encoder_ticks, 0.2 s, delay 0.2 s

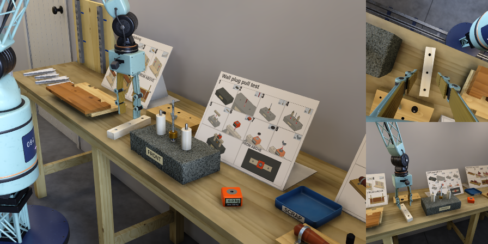R joints 0 24 134 1 22 124, 556 3 88, 0 0 -100, -82 57 0, 68. Torso joints 45. Base. Camera 877 -1684 766, -6 92 -39, 100 7 1
2047,2325,3572,2056,2294,3462,68,45,0,0,2048

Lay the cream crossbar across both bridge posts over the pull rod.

2046,2337,3574,2052,2283,3466,68,45,0,0,2048
